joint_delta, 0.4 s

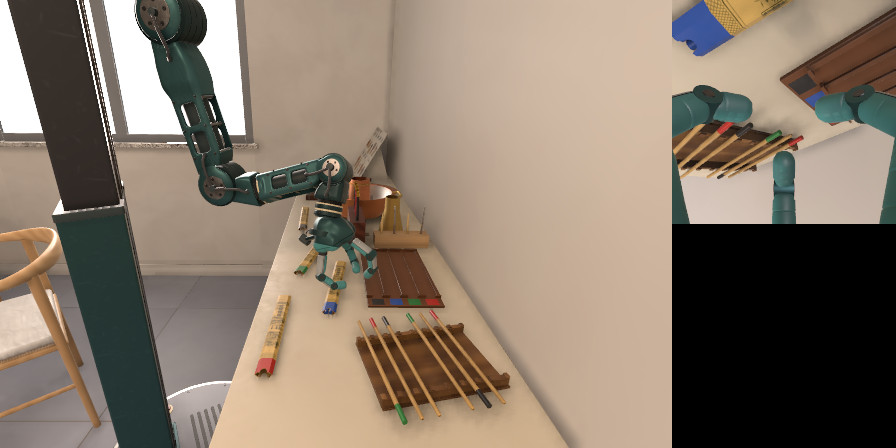R joints 40 7 100 -24 -111 -37, 354 -287 72, 36 -31 -88, 92 -3 38, 52, tips 0 -34 140, 29 17 139, -30 17 139. Torso joints 761. Base. Camera -35 -867 460, 47 81 -35, 87 -50 1

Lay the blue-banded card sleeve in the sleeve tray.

R421503486380510252501t500500501i499500500m500500500 B500500500
